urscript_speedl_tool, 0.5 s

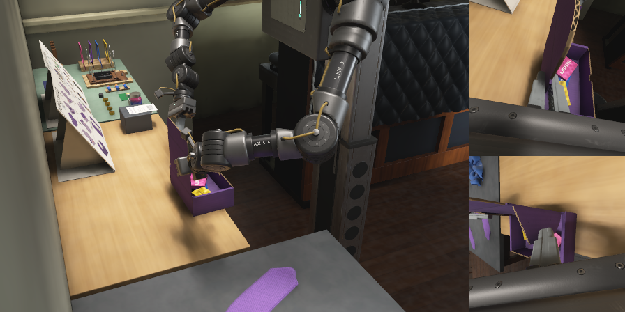R -190 713 1447, -9 73 -68, -56 53 64, 0. L -141 715 1243, -33 57 75, 91 0 41, 7. Base. Camera 1650, 0 48 88, 100 1 0

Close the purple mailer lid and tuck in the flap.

speedl(in_tool([0.010, -0.072, 0.063, -0.18, 0.29, -0.20]), a=5) # right
rq_move(255) # right
speedl(in_tool([0.000, 0.000, 0.000, 0.00, 0.00, 0.00]), a=5) # left
rq_move(236) # left
set_base([0.000, 0.000, 0.000])
